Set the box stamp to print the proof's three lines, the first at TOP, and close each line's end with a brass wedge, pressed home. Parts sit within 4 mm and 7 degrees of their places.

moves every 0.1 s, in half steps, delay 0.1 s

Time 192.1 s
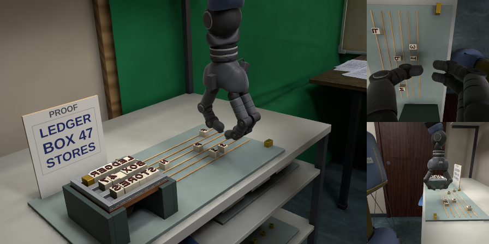C522 R524584437502600503566501425019t500478659i515520660m485520660e619451437

R587516557498506504500e599536511
R583518557499506502500e598556517
R578520554499504502500e599586527
R566526545e588594527
R554528534500502500500e562568516
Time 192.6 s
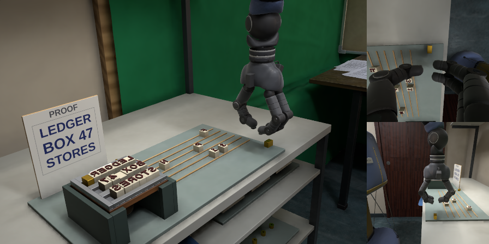C522 R548590454498600501563502422019t500478659i515520660m485520660e652469443

R532528517
R509522505
R499514497
hold
hold
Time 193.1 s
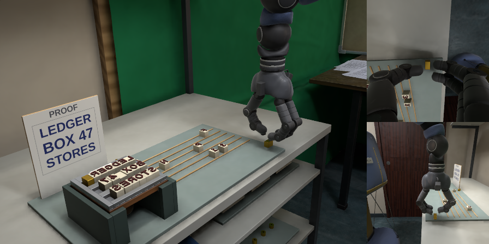C522 R552596457499600501562501422019t500478659i515520660m485520660e655474444

hold
R499508497500496500500t500501500
R498518499500492500500t500503499i500498500m500498500
R498520499t500501500i500499500m500499500
R499512497t500502499i500498499m500498499e509526509
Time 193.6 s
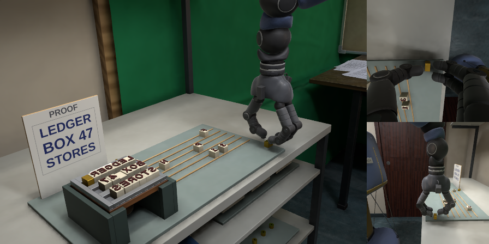C522 R552599457499600501565501424017t500480658i515519660m485519660e655476445

Rt500501500i500499500m500498500
Rm500499500
Rt500502499i500498499m500498499
Rt500499500i500501500m500501500
R498498499500498500500t500501500i500499500m500499500
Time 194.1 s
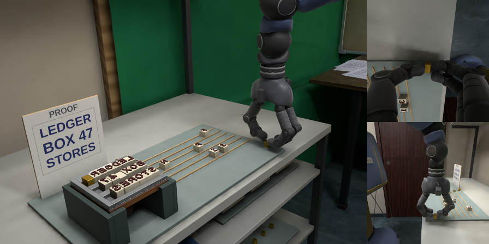C522 R552600457499600501565501424013t500482658i515517659m485517659e655478446

Rt500504501i500496501m500496501
R498498499500496500500i500496501
R499496497t500504500i500496500m500495500
Rt500504500i500495500m500495500
Rt500500499i500499499m500499499
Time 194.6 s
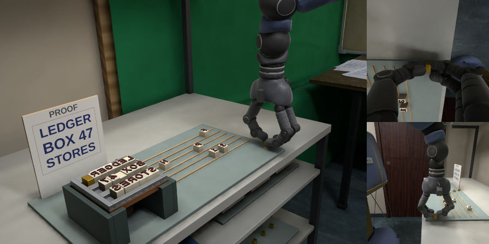C522 R552600457498600500567501426007t500485659i515514660m485514661e655478446

Rt500502498i500498498m500498498
Ri500498498
Rt500503499i500497499m500497499
Rt500503499
Rt500504499m500496499
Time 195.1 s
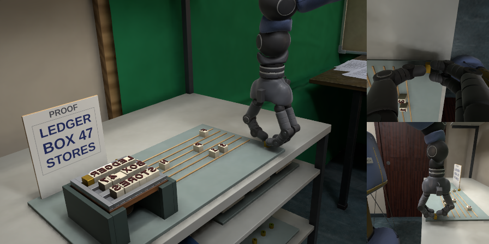C522 R552600457498600500567501426006t500485658i515514660m485514660e655478446

R499494497t500504498i500496498m500496498
R497482496
R493464492502504501500
R476450473502510501500
R455446453503516499500e461466497
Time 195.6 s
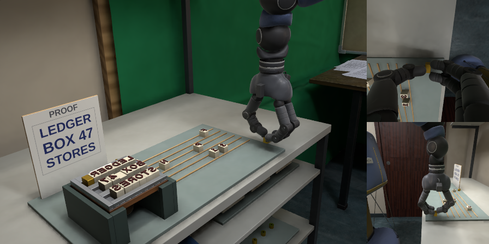C522 R551595456498600501565502424006t500485659i515514660m485514661e655477445

R436448438504522497500e437458498
R428452431505528498500e428460499
R427458428505532498500e423464499
R427462428504534500500e418464496
R429466429504534500500e415466492
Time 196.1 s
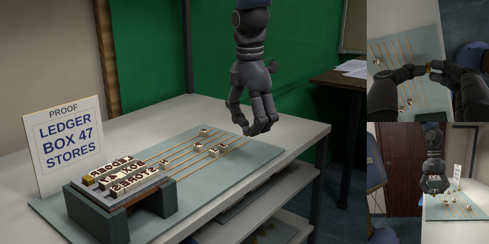C522 R533583440500600506545505411006t500485659i515514660m485514661e639466444

R432466433505534498500e412466491
R433468434504536497500e409470487
R434472437504536497500e408454473
R436474438505536496500e406442460
R439472437505534496500e406454463
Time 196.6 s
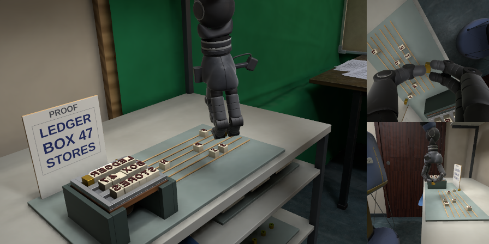C522 R514575421505599510511509401006t500485659i515514660m485514661e608451436

R439474437505534496500e411474472
R438478439504536497500e412478470
R436480438504536497500e408460447
R436478438505536496500e409460441
R435476435503534495500e409480453
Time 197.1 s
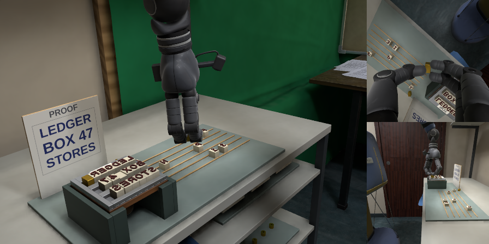C522 R497569404513599511479513403006t500485659i515514660m485514661e583440424

R431478435503534495500e411492458
R431484435503536495500e410478439
R429486429503536495500e408482434
R425486425503534495500e409500446
R423494424503532495500e408514452
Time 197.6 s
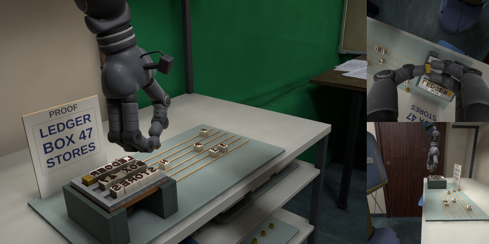C522 R479565386521597507450517415006t500485659i515514660m485514661e558436408

R424506427500528496500e411506438
R430520432500526496500e417512443
R452538451501520498500e434532475
R471550473500514500500e454544505
R491546491500508500500
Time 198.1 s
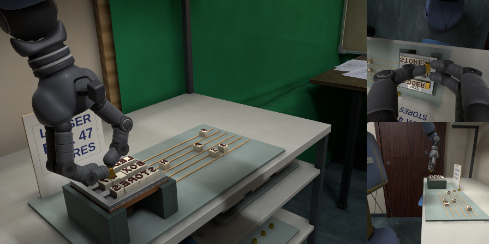C522 R464571372526596504435521427006t500485659i515514660m485514661e541440397

R499532497
R502514496
hold
hold
hold
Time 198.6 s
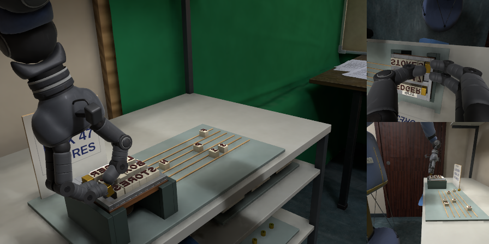C522 R463577372526596503433520429006t500485659i515514660m485514661e537445399

hold
hold
R499500497t500504498m500495497
R498500499
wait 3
R503502499
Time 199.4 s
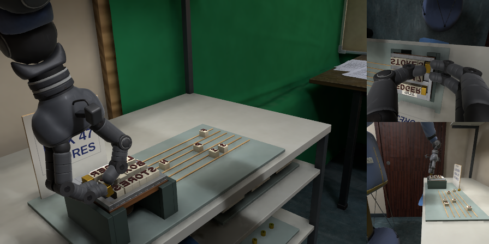C522 R463578372526596503433520429006t500485659i515514660m485513661e537445399

R504506500
R503506499
R501504498
R499502497505500503500
R499500497510500508500
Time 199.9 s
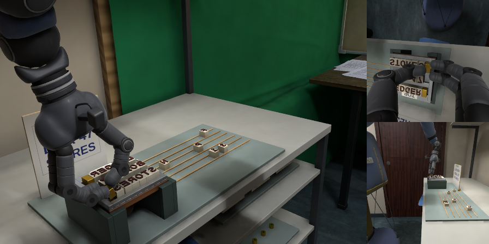C522 R464579373526597504433521429006t500485659i515514660m485513661e537446400

R503500495516500516500
R506502494519500519500
R505500496513500514500
hold
hold
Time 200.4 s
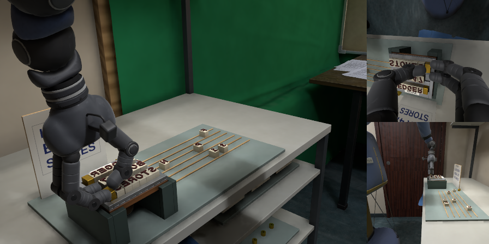C522 R464580372515598515430521432006t500485659i515514660m485513660e540443400

R500498496t500503499i500497499m500496498
Rt500501499i500499499m500499499
Rt500499500i500501500m500501500
Rt500498500i500503500m500503500
R500488504t500496500i500504500m500504500e506492497
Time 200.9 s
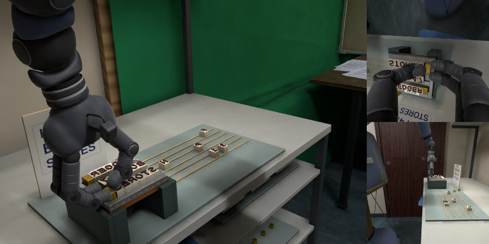C522 R464580372515598515430521431007t500485659i515514660m485514660e540443401

R498478517499496502500t500497500
R495476543498488504500
R494482570496478507500
R493488585492470510500
R493492585492466511500e557500545
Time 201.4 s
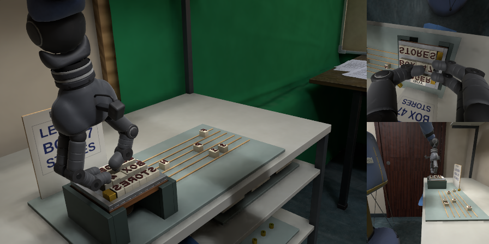C522 R463576384510599514438517423014t500481659i515517660m485517660e546441403

R493494580492464510500
R489494574492464510500
R491498570491464509500
R492500573489464508500
R491502575489464508500e539518537
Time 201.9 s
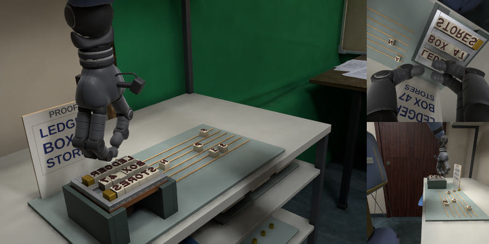C522 R460575407497600505469504405014t500481659i515517660m485517660e563443417

R490506577489466508500e532520533
R489508583489466508500e527542547
R489516592490468506500e519560556
R488534594494476503500e503576557
R487550586496486503500e491580550
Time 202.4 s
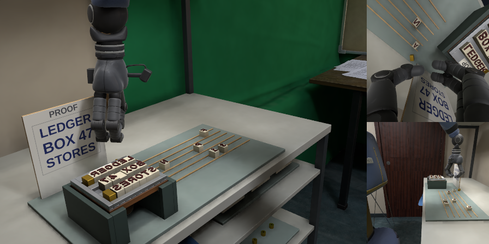C522 R457580431492599493498493400014t500481659i515517660m485517660e569454429

R490564556e484568537
R496564528
R499552506
R501536498
R500516496
